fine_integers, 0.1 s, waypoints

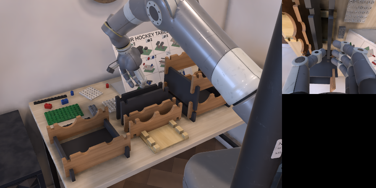R 719 178 169, 12 -34 -93, 94 33 0, 17, tips 0 -21 176, 30 19 178, 0 19 178, -30 19 178. Camera -296 370 797, 82 -16 -56, -19 -98 0
71851,17789,16882,16305,23100,-3020,1685,0,-2121,17600,3034,1922,17837,0,1894,17831,-3034,1878,17791

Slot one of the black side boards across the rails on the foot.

71852,17788,12882,16299,23107,-3012,1579,0,-2073,17595,3034,1870,17831,0,1843,17825,-3034,1826,17785
